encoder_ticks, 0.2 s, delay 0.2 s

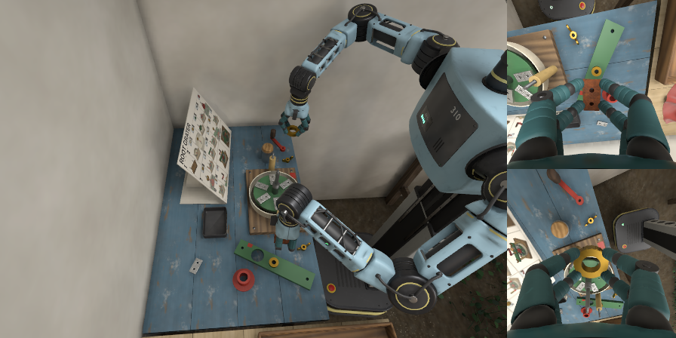R joints 89 58 -106 110 83 -74 -114, 440 -238 221, 0 0 -100, -98 22 0, 29, tips 19 -23 130, 19 22 129, -19 22 130, -19 -24 130. L joints 30 28 -35 97 40 -105 -57, 472 188 175, 0 -1 -100, 4 100 -1, 20, tips 19 18 130, 19 -18 131, -19 -18 131, -19 18 131. Torso joints 877. Base. Camera 561 535 959, 2 -61 -79, -100 -6 2
3061,2708,838,3300,2998,1207,747,29,19,-23,130,19,22,129,-19,22,130,-19,-24,130,2390,2363,1651,3149,2506,850,1401,20,19,18,130,19,-18,131,-19,-18,131,-19,18,131,877,0,0,2048

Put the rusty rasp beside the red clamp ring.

3063,2708,839,3300,2999,1205,747,15,19,-6,124,21,-10,113,-17,-9,115,-17,9,114,2339,2440,1734,3046,2513,950,1337,5,19,-1,122,19,14,114,-19,13,114,-19,-13,114,876,0,0,2048
